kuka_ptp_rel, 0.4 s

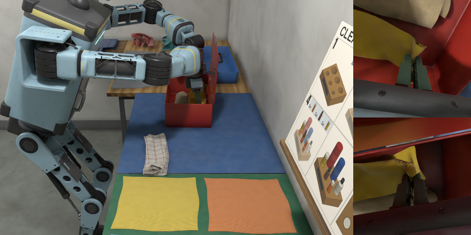R joints 106 -2 -97 66 -101 79 -111, 543 62 85, 12 -1 -99, 2 -100 1, 7. L joints 115 42 -109 93 -94 68 -125, 547 244 85, 9 0 -100, -3 100 -1, 6. Torso joints 434. Base. Camera 460 -1313 769, -1 87 -48, 100 1 0

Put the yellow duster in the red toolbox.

R: PTP_REL {A1 -2.37, A2 -1.00, A3 -1.31, A4 -2.75, A5 -1.28, A6 -2.28, A7 -1.03}
R: GRIP(4.2)
L: PTP_REL {A1 -2.90, A2 -1.14, A3 -0.53, A4 -2.06, A5 -1.76, A6 -2.39, A7 -0.04}
L: GRIP(7.2)
